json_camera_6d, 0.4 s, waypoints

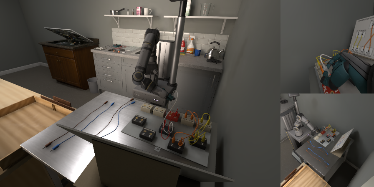R 177 23 748, 80 35 48, 29 47 -83, 1, tips 14 29 90, 16 47 92, 5 38 53. Base. Camera 621, 1 -87 -49
{"arm": {"position": [0.177, 0.023, 0.748], "rotation": [0.519, -0.809, -0.276, 0.294, 0.473, -0.831], "gripper": 0.001, "thumb": [0.014, 0.029, 0.090], "index": [0.016, 0.047, 0.092], "middle": [0.005, 0.038, 0.053]}, "base": [0.000, 0.000, 0.000]}

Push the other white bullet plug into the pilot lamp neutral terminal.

{"arm": {"position": [0.181, 0.086, 0.785], "rotation": [0.488, -0.824, -0.288, 0.299, 0.468, -0.832], "gripper": 0.000, "thumb": [0.016, 0.036, 0.086], "index": [0.017, 0.039, 0.086], "middle": [0.005, 0.037, 0.053]}, "base": [0.000, 0.000, 0.000]}
